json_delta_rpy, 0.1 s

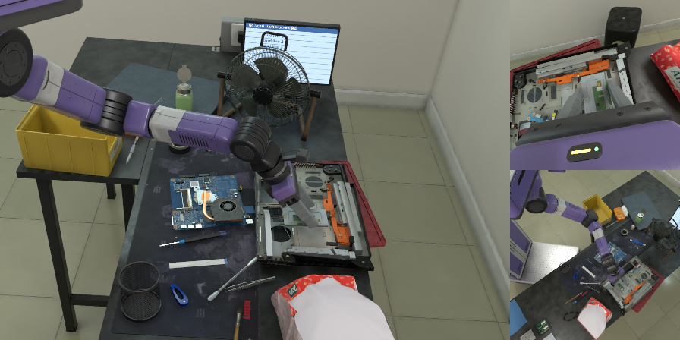R 861 -319 78, 45 -40 -80, -66 -75 0, 56. Camera -12 -923 1020, 58 53 -62, 71 -70 7

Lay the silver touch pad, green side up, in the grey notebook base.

{"arm": {"position": {"x": -0.8, "y": -1.9, "z": -0.3}, "grip": 0.48}}
